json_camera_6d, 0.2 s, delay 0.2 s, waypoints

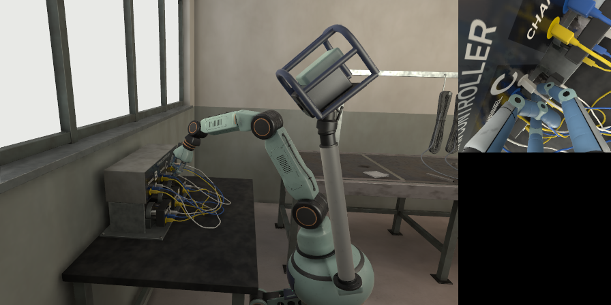R -271 100 1356, -52 82 23, 85 52 7, 17, tips 0 28 102, 8 8 147, -7 8 147. Base. Camera 599, 3 -97 -24
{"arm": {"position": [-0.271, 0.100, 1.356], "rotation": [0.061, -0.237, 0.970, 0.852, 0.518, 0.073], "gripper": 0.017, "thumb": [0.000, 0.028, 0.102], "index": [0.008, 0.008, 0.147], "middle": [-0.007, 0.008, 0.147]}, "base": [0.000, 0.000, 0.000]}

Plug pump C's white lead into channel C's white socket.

{"arm": {"position": [-0.273, 0.103, 1.357], "rotation": [0.061, -0.237, 0.970, 0.886, 0.459, 0.056], "gripper": 0.027, "thumb": [0.000, 0.028, 0.103], "index": [-0.007, -0.016, 0.131], "middle": [0.007, -0.018, 0.130]}, "base": [0.000, 0.000, 0.000]}
